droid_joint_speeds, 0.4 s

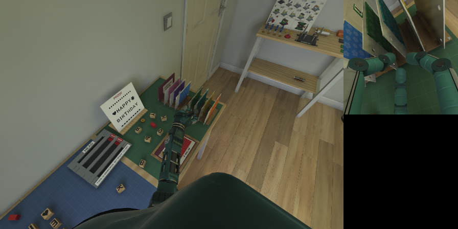R joints 59 15 71 37 14 120, 336 -551 80, 10 -86 -50, -49 39 -78, 20, tips 0 -18 153, 16 9 153, -16 9 152. Torso joints 730. Base. Head -52 52. Camera 77 -58 768, 39 -49 -78, -78 -62 0

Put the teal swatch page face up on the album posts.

[0.07, 0.27, -0.58, -0.64, 0.27, 0.66, 0.93, 0.000, 0.015, 0.000, -0.012, -0.008, 0.000, 0.010, -0.006, -0.001, 0.000, 0.000, 0.000, 0.000, 0.00, 0.00]
